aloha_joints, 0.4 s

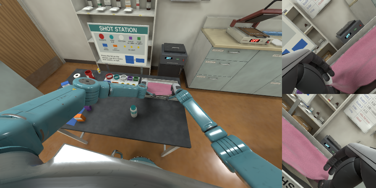R joints 40 12 -43 66 -6 -39 45, 647 -121 38, 34 3 -94, 94 9 34, 23, tips 15 27 124, 21 66 125, 4 66 125. L joints 69 14 -102 63 6 -53 101, 641 98 37, 34 3 -94, -94 -9 -34, 24, tips 15 -27 124, 21 -66 126, 4 -66 125. Torso joints 358. Base. Camera 125 17 608, 61 14 -78, 22 -98 0
[1.201, 0.243, -1.786, 1.107, 0.100, -0.920, 1.766, 0.24, 0.015, -0.027, 0.124, 0.021, -0.066, 0.126, 0.004, -0.066, 0.125, 0.698, 0.205, -0.746, 1.148, -0.099, -0.680, 0.780, 0.24, 0.015, 0.027, 0.124, 0.021, 0.066, 0.125, 0.004, 0.066, 0.125, 0.358, 0.000, 0.000, 0.000]

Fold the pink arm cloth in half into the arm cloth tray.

[1.229, 0.259, -1.776, 1.148, 0.172, -0.940, 1.709, 0.25, 0.015, -0.027, 0.124, 0.021, -0.066, 0.125, 0.004, -0.067, 0.125, 0.717, 0.221, -0.752, 1.188, -0.027, -0.745, 0.740, 0.24, 0.015, 0.027, 0.124, 0.021, 0.066, 0.125, 0.004, 0.067, 0.125, 0.358, 0.000, 0.000, 0.000]
